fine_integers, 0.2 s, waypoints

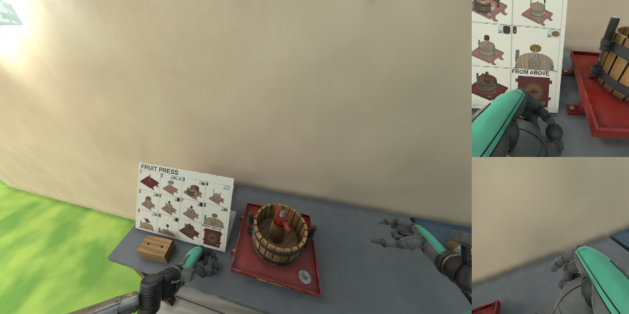R 331 -477 196, 59 48 -65, 64 -77 1, 47, tips 15 4 124, 15 89 125, 6 43 74, -10 40 66, -21 39 60. L 326 55 47, 0 -65 -76, -100 -1 0, 12, tips 15 -27 124, 15 -64 125, 6 -44 67, -10 -40 59, -21 -40 53. Base. Camera 93 -6 675, 81 -5 -58, -6 -100 0
33069,-47696,19648,-24629,-8976,-11477,4725,1483,405,12439,1469,8927,12514,630,4331,7415,-979,4003,6594,-2102,3944,5961,32588,5456,4715,18203,-18084,6645,1200,1516,-2690,12429,1539,-6402,12543,634,-4378,6678,-968,-4046,5883,-2126,-3990,5342,0,0,0

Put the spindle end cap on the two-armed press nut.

33063,-47711,19644,-24630,-8975,-11477,4763,1479,414,12440,1471,8943,12514,631,4312,7393,-986,4001,6603,-2073,3941,5956,31831,2925,9120,17931,-18330,6584,0,1616,-4206,12040,1737,-5040,12111,632,-4376,6441,-975,-4096,5783,-2105,-4034,5234,1,-2,0
